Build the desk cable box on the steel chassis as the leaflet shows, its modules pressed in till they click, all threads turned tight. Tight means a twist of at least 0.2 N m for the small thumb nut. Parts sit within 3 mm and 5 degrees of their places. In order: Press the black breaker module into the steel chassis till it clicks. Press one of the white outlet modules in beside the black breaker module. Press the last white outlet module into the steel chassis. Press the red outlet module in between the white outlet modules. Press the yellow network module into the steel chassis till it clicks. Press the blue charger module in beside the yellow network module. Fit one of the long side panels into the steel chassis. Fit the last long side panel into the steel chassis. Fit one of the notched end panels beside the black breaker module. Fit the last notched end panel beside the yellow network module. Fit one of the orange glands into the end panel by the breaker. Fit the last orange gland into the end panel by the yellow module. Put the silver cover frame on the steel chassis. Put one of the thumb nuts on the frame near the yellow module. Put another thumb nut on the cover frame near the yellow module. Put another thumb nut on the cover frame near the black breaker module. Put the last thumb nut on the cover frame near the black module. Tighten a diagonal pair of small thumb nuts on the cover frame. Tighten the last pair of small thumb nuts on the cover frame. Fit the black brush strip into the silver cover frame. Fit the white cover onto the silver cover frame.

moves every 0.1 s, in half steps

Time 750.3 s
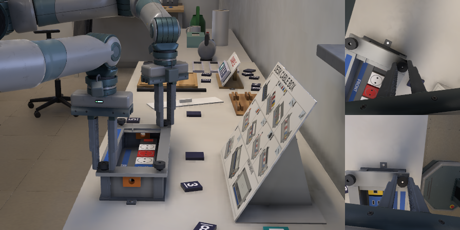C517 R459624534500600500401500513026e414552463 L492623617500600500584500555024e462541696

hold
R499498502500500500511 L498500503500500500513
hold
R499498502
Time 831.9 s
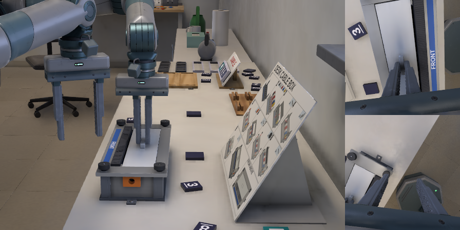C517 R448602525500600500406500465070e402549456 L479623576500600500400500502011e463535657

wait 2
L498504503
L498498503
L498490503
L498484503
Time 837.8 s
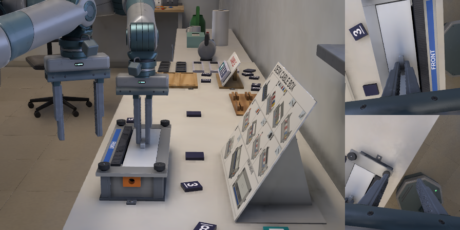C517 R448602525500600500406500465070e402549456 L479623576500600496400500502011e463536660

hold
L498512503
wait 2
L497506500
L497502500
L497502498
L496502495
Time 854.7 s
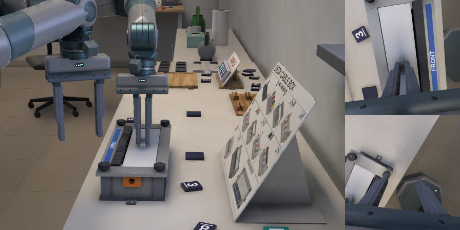C517 R449602525500600500406500465070e402549456 L479623575500599488400500501012e464537666

L497482505
hold
hold
hold
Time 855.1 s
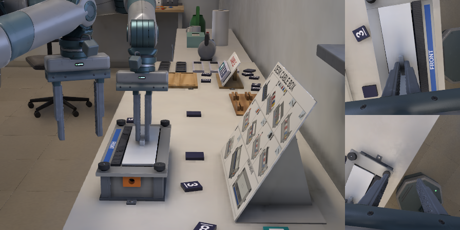C517 R448602525500600500406500465070e402549456 L479621576500599488400500501012e464536666

hold
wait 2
L499502502498502499500
L499508502497502500500
L499512502
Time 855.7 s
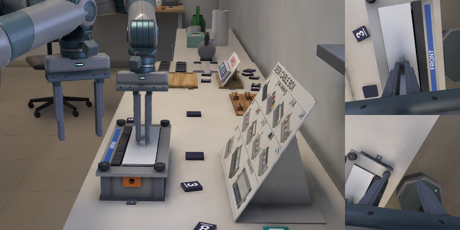C517 R448602525500600500406500465070e402549456 L479621576500599488400500501012e464536666

L499514502
hold
hold
hold
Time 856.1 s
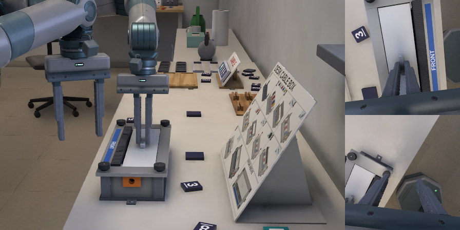C517 R448602525500600500406500465070e402549456 L479623576499599486400500502012e464537666

hold
L498500503
L496500502500500500513
hold
L497498500
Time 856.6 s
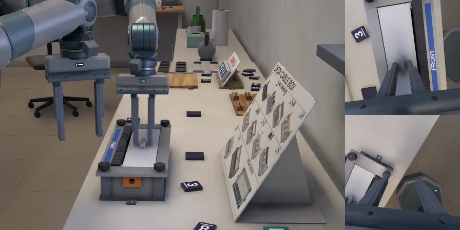C517 R448602525500600500406500465070e402549456 L479623576499599487400500502025e464537667

hold
L499496502
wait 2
L499476502
L495452504
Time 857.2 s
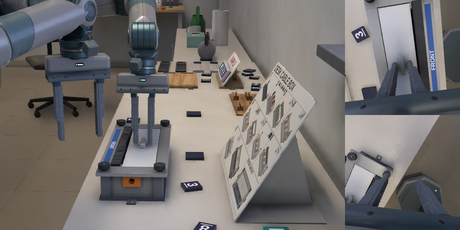C517 R448602525500600500406500465070e402549456 L479623576499599487400499502025e464537666

L485424514
L472410529
L459412544
L451420551
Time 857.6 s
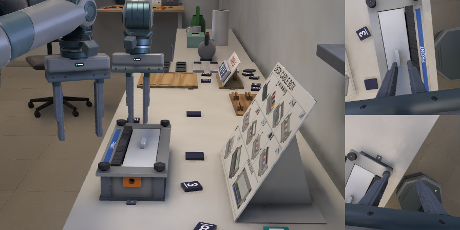C517 R448602525500600500406500465070e402549456 L475609580500599486400500502025e463529671

L454436548
L461452541502500501526
L474470526
hold
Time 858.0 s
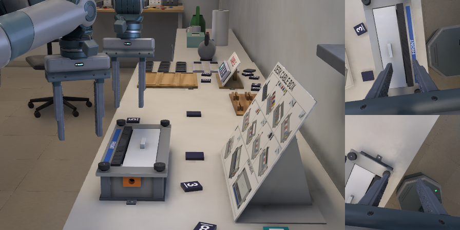C517 R448602525500600500406500465070e402549456 L470602585500599487400500501050e461523678

hold
L498496503
hold
hold
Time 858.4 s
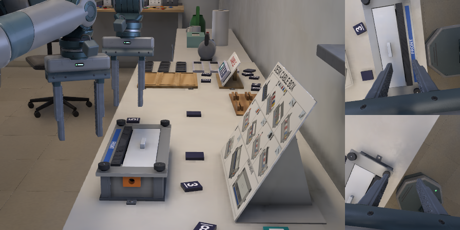C517 R448602525500600500406500465070e402549456 L469601586499599487400500502051e461523679

hold
hold
hold
hold
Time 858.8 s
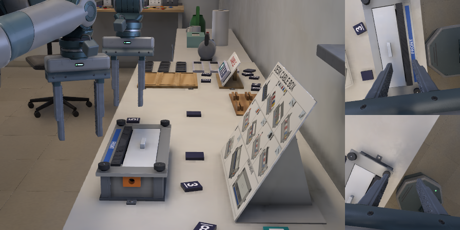C517 R448602525500600500406500465070e402549456 L469601586499599487400500501051e461523679

done
